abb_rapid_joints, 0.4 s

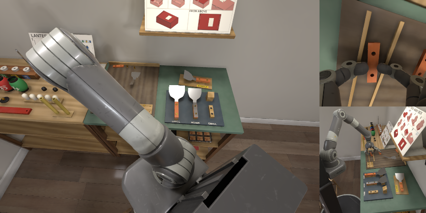R joints -26 41 -29 106 16 42 3, 615 15 18, 8 -5 -100, 85 -52 9, 15, tips 0 -20 157, 30 124 157, 0 18 161, -30 125 157. Torso joints 733. Base. Head -40 56. Camera -6 111 771, 43 -36 -83, -64 -77 0
MoveAbsJ [-25.7,41.0,-28.8,105.7,16.5,41.6,2.7], vmax, fine, tool0;
g_MoveTo 15.5;
Set_thumb [0.0,-20.3,156.9];
Set_index [30.3,124.5,157.1];
Set_middle [0.0,18.5,160.6];
Set_ring [-30.3,124.7,156.6];
Set_torso [733.4];
Set_base [0.0,0.0,0.0];
Set_head [-39.6,55.8];

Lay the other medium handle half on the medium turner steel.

MoveAbsJ [-25.8,41.2,-28.8,105.7,16.7,41.0,2.9], vmax, fine, tool0;
g_MoveTo 13.1;
Set_thumb [0.0,-21.3,157.4];
Set_index [30.3,117.3,162.8];
Set_middle [0.0,16.0,159.1];
Set_ring [-30.3,117.2,163.2];
